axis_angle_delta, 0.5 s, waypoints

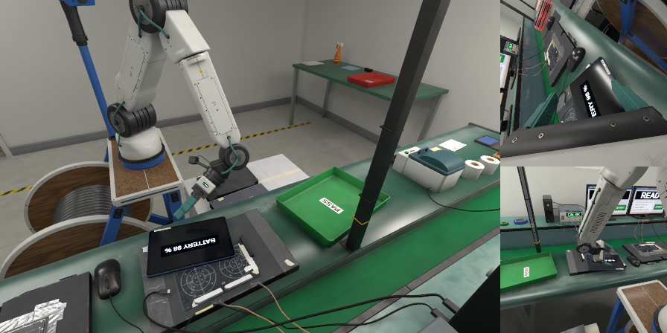R 296 -457 870, -81 -14 -56, 28 75 -59, 100. Camera 233 -1031 1394, 37 74 -56, 89 -45 0

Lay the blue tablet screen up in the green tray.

position: 4.3 2.8 0.0; rotation: -0.93 0.22 0.31 34.9
